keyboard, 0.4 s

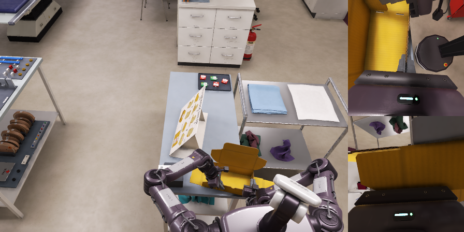R 453 1310 724, 23 36 90, -97 -1 25, 2. L 278 1316 695, 52 85 -13, -24 0 -97, 3. Base. Camera 2181, 1 73 68, 100 -1 0

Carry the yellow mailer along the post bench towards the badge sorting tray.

R> f1 x1 L> x2
